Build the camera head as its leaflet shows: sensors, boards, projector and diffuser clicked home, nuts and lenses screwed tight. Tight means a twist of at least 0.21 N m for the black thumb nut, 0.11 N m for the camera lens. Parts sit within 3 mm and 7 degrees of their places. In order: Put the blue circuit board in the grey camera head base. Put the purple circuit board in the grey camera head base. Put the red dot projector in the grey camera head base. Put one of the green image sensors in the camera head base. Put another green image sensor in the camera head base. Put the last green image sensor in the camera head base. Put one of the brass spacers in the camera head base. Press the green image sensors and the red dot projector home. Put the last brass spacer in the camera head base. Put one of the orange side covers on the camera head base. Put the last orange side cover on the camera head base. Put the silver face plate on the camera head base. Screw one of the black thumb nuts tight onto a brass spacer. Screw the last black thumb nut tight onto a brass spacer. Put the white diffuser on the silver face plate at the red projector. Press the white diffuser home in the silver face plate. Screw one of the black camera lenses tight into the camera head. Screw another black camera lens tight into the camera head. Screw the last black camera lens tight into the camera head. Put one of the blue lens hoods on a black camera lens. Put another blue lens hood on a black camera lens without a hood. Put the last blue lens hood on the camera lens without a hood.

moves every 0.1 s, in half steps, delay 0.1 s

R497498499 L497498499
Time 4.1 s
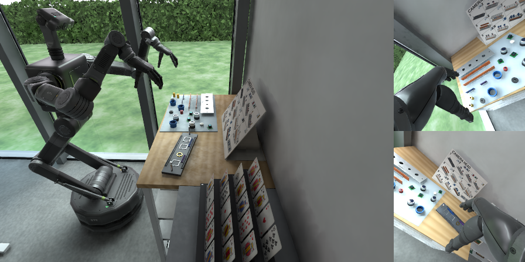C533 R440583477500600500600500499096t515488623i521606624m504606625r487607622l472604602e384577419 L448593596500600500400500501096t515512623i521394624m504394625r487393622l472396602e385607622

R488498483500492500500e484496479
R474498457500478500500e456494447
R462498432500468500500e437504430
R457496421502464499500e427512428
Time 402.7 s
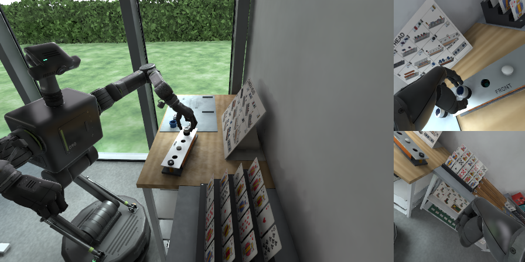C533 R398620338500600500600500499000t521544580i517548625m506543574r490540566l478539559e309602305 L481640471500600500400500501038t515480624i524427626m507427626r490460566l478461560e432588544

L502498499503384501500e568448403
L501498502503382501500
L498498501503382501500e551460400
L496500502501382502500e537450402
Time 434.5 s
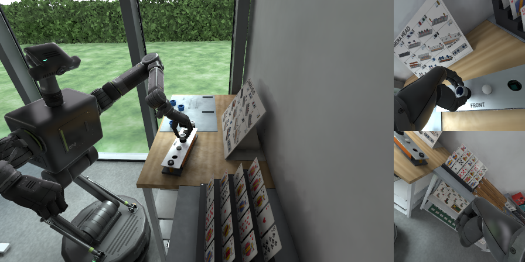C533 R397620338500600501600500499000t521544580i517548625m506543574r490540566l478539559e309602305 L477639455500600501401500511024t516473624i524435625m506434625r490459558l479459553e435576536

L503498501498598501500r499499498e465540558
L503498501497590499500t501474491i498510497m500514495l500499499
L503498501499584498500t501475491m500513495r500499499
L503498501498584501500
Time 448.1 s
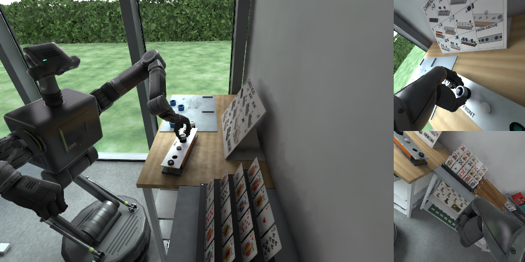C533 R397620338500600501600500499000t521544580i517548625m506543574r490540566l478539559e309602305 L477640455499600500415500448023t515472624i524434625m506433625r490460559l479460553e443566515

L501498502500608500500t503468487i498514495l500499498
L502498504497610499500t502469488i498514496m500514495
L502498504497608499500t502470489i498513496r499499499l500499499
L502498504497606499500t502471489m500513495l500499499
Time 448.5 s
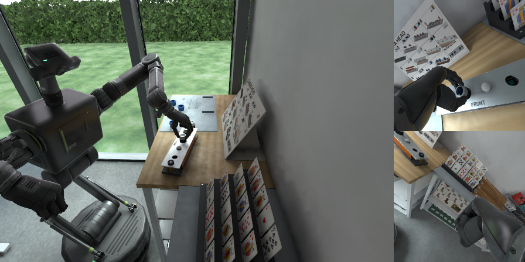C533 R397620338500600501600500499000t521544580i517548625m506543574r490540566l478539559e309602305 L477640455499600500402499520024t515472624i524434625m506433625r490459557l479459551e435576536

L503498501500598500500t502472489r499498499e466538555
L503498501498590501500i498512496
L503498501498586501500
L503498501497584499500t501473490m500512495
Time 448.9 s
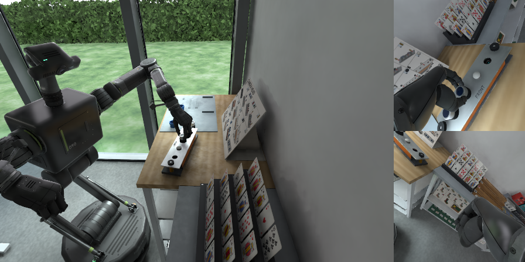C533 R397620338500600500600500499000t521544580i517548625m506543574r490540566l478539559e309602305 L477640455500600501434499575024t516472624i524434625m506433625r490457556l478458551e430583544

L504500500498584501500
L504500500498588501500
L504500500498592501500
L504500498499596503500
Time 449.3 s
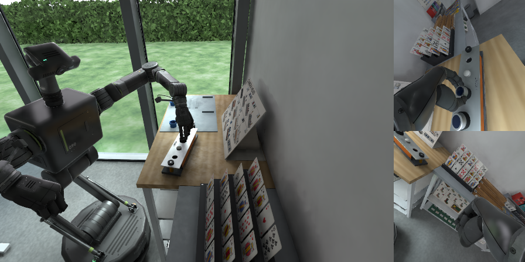C533 R397620338500600500600500499000t521544580i517548625m506543574r490540566l478539559e309602305 L477640455501600501489499599024t516472624i524434625m506433625r490457556l478458551e433588542

L504498498499604503500e552506441
L502500499499610503500t501472489i498513496m499513495
L502500499499610503500
L501500497499610503500e555502409
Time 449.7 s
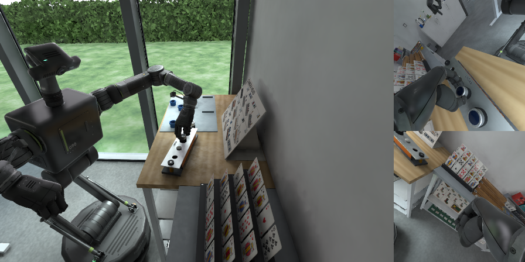C533 R398620338500600500600500499000t521544580i517548625m506543574r490540566l478539559e309602305 L478640455501600500558499582024t516472624i524434625m506433625r490457556l478458551e444590530

L501498497501612502500t501471489i498514496m500514495
L501498497500610500500
L499500498501610502500e534498410
L499498498501592502500
